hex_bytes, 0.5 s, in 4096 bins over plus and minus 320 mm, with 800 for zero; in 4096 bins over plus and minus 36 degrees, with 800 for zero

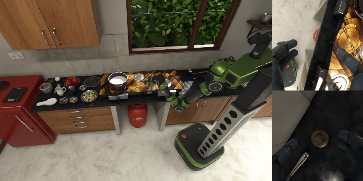R 1089 1121 1561, 8 92 39, 72 22 -66, 83, tips 0 -51 145, 12 50 147, -12 50 147. L 96 940 963, -31 94 13, -27 -22 94, 84, tips 0 51 146, 12 -50 147, -12 -50 147. Base. Camera 1982, -1 71 71, 100 1 0

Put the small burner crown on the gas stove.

8007FD8037EE7F57F85688008008008008008008008008007FF7FE7FD80080080054F800800800800800800800800800800800800
